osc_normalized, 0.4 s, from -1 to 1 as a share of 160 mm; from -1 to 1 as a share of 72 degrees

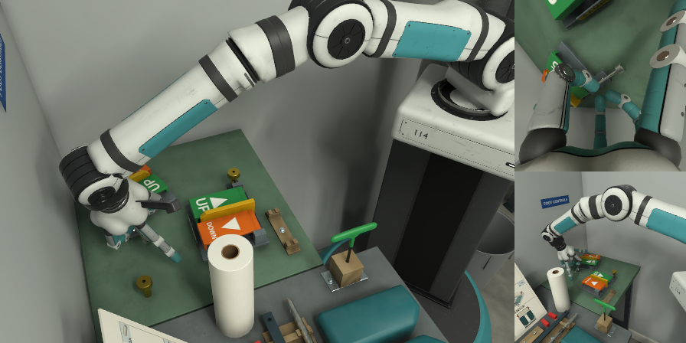R 555 -464 67, -36 -23 -90, 86 -46 -22, 15, tips 0 -16 132, 111 -36 131, 10 12 132, -9 13 133, -106 -34 135. Base. Camera 918 59 754, -61 -40 -69, -54 84 0

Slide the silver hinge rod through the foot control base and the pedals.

[-0.008, 0.055, 0.315, -0.184, -0.158, -0.516, 0.81, 0.000, 0.000, 0.000, 0.000, 0.000, 0.000, 0.000, 0.000, 0.000, 0.000, 0.000, 0.000, 0.000, 0.000, 0.000, 0.000, 0.000, 0.000]
